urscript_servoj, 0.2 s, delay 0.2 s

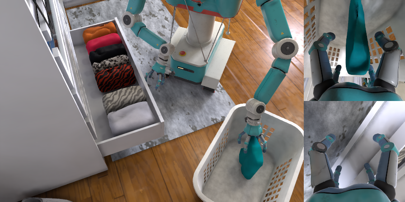R joints 45 24 -65 95 -8 -86 127, 450 -130 222, 52 -19 -83, 51 -71 48, 97, tips 0 -62 123, 62 0 123, 0 49 124, -61 0 123. L joints 55 52 -61 56 -149 33 -150, 625 496 205, 50 25 -83, -84 36 -40, 115, tips 0 66 122, 63 0 123, 0 -63 123, -63 0 123. Torso joints 34. Camera 1329 328 1398, -51 -28 -81, -43 90 -4
servoj([0.7827, 0.4226, -1.1388, 1.6603, -0.1339, -1.4949, 2.2152]) # right
rq_move(59) # right
set_thumb([0.000, -0.062, 0.123]) # right
set_index([0.062, 0.000, 0.123]) # right
set_middle([0.000, 0.049, 0.124]) # right
set_ring([-0.061, 0.000, 0.123]) # right
servoj([0.9683, 0.9147, -1.0623, 0.9737, -2.6062, 0.5729, -2.6228]) # left
rq_move(22) # left
set_thumb([0.000, 0.066, 0.122]) # left
set_index([0.063, 0.000, 0.123]) # left
set_middle([0.000, -0.063, 0.123]) # left
set_ring([-0.063, 0.000, 0.123]) # left
set_torso([0.034])

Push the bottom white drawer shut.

servoj([0.8241, 0.5485, -1.0849, 1.5934, -0.0878, -1.3370, 2.1907]) # right
rq_move(6) # right
set_thumb([0.000, -0.061, 0.123]) # right
set_index([0.061, 0.000, 0.123]) # right
set_middle([0.000, 0.075, 0.119]) # right
servoj([0.9378, 1.0769, -1.0312, 1.2835, -2.5956, 0.7321, -2.5617]) # left
rq_move(15) # left
set_thumb([0.000, 0.066, 0.123]) # left
set_index([0.066, 0.000, 0.123]) # left
set_middle([0.000, -0.066, 0.123]) # left
set_ring([-0.066, 0.000, 0.123]) # left
